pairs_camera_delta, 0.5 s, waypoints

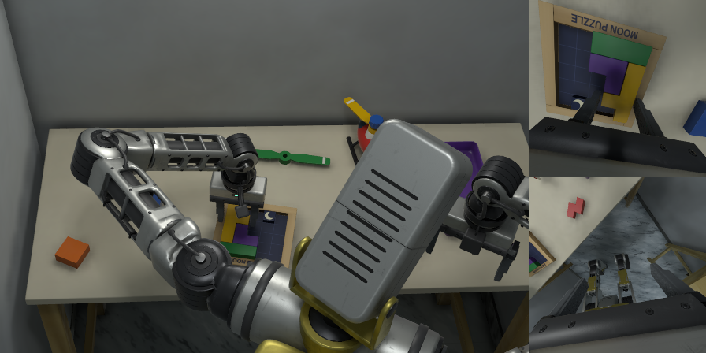R 339 140 1396, -5 63 77, 90 36 -25, 110. L -58 87 1748, -5 63 77, -99 -13 5, 58. Base. Camera 1448, 5 -64 -77

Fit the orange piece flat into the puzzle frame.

R: position x=+0 y=+0 z=+0 | L: position x=-23 y=-19 z=-31 rotation rx=+0.0 ry=+0.4 rz=+0.4 grip=+9 | base forward=+0 left=+0 turn_left=+0.0
